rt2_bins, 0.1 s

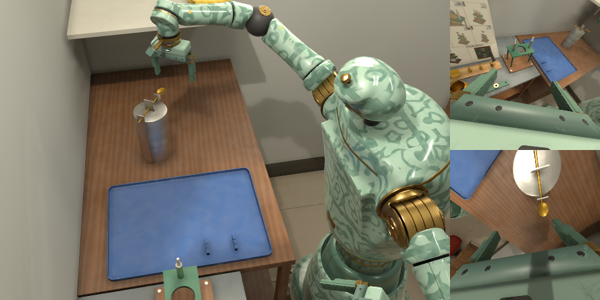R 550 -450 277, -3 -5 -100, 85 -53 0, 110. L 390 404 305, 62 -56 -55, -62 -78 8, 110. Base. Camera 623 749 1112, -13 -70 -70, -98 20 -2

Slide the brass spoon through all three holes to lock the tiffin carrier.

0 127 129 128 128 128 128 0 128 128 128 128 128 128 0 128 128 128
